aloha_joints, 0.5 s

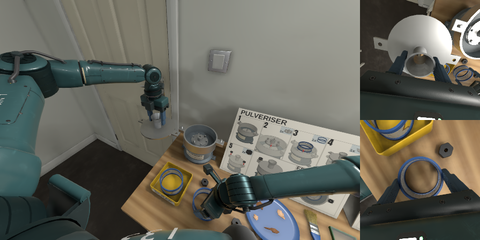R joints 91 16 -124 118 -123 44 -132, 329 19 40, 12 33 -94, 93 -37 -1, 97. L joints 113 51 -119 89 105 -79 28, 506 309 207, 0 0 -100, -10 -99 0, 57. Torso joints 380. Base. Camera 110 33 563, 74 30 -60, 38 -92 0
[1.964, 0.884, -2.079, 1.558, 1.824, -1.376, 0.484, 0.52, 1.594, 0.288, -2.171, 2.053, -2.148, 0.767, -2.307, 0.88, 0.380, 0.000, 0.000, 0.000]

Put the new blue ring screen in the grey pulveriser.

[1.968, 0.885, -2.078, 1.561, 1.825, -1.380, 0.485, 0.43, 1.714, 0.324, -2.083, 2.153, -2.022, 0.853, -2.239, 0.79, 0.381, 0.000, 0.000, 0.000]
